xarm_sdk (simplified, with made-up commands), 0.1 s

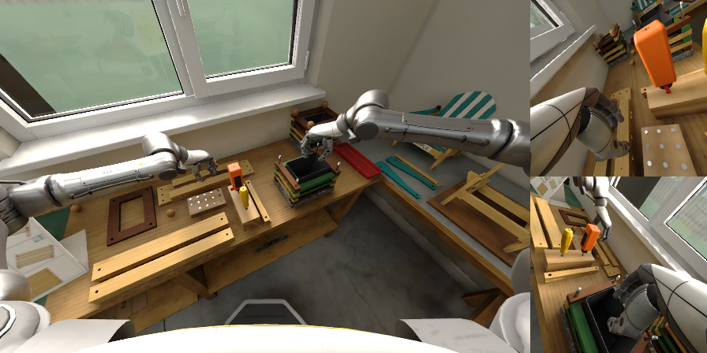R 615 -178 235, 0 0 -100, 52 86 0, 35, tips 14 25 134, 25 77 135, 6 77 135, -11 77 132. L 623 239 120, 0 0 -100, -76 65 0, 36, tips 14 -25 134, 25 -76 135, 6 -77 135, -11 -77 131. Base. Head 0 49. Camera 134 0 673, 66 0 -75, 0 -100 0
right.set_servo_cartesian([615.3, -178.4, 234.8, -179.7, -0.1, 149.0])
right.set_gripper_position(290)
right.move_thumb(14.4, 25.1, 133.8)
right.move_index(24.9, 76.7, 135.0)
right.move_middle(6.4, 76.7, 135.4)
right.move_ring(-11.2, 77.4, 131.5)
left.set_servo_cartesian([623.3, 239.4, 120.1, 179.9, -0.2, -130.2])
left.set_gripper_position(292)
left.move_thumb(14.3, -24.8, 134.4)
left.move_index(24.7, -76.4, 135.1)
left.move_middle(6.2, -76.8, 135.1)
left.move_ring(-11.3, -77.3, 130.8)
base.move(0.0, 0.0, 0.0)
head.move(-0.1, 48.6)

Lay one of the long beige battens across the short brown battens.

right.set_servo_cartesian([614.7, -178.2, 235.3, -179.7, -0.1, 149.0])
right.set_gripper_position(292)
right.move_thumb(14.6, 24.6, 133.7)
right.move_index(24.8, 76.7, 134.9)
right.move_middle(6.4, 76.8, 135.6)
right.move_ring(-11.3, 78.0, 131.5)
left.set_servo_cartesian([627.4, 215.4, 117.2, 179.1, -3.1, -134.2])
left.set_gripper_position(294)
left.move_thumb(14.0, -24.8, 134.4)
base.move(0.2, 0.1, 0.0)
head.move(-0.2, 48.6)
